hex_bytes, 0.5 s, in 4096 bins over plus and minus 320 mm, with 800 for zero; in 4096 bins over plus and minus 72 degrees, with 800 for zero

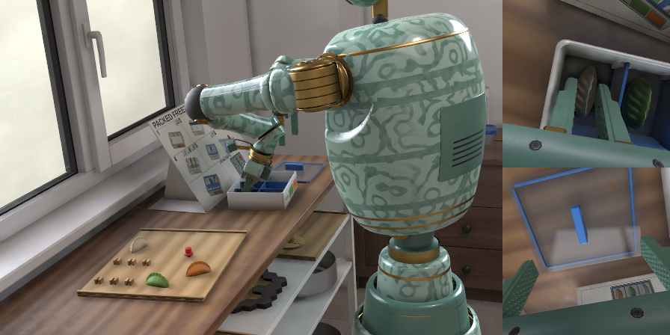R 65 616 2195, 0 100 0, -38 0 -92, 110. L -80 709 1938, -41 91 11, 26 -1 97, 20. Base. Camera 740, -3 31 95, 100 9 0

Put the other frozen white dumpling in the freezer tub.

8008008008008008000008167FD7C9800800800C4A800800800
